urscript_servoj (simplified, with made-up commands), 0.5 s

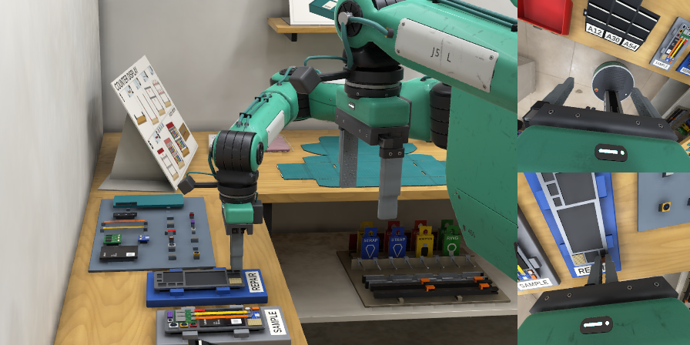R joints 83 63 -91 122 83 -86 69, 479 -292 45, 0 -1 -100, -17 -99 1, 7. L joints 126 48 -95 116 121 -99 69, 449 202 333, 0 0 -100, 0 -100 0, 110. Torso joints 548. Camera 845 1102 649, -27 -92 -29, -96 28 1
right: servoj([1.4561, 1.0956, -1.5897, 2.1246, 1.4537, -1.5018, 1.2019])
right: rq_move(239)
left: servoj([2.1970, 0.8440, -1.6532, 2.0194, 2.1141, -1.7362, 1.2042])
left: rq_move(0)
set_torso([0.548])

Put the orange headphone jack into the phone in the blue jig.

right: servoj([1.4457, 1.0947, -1.5935, 2.1205, 1.4432, -1.4927, 1.1997])
right: rq_move(245)
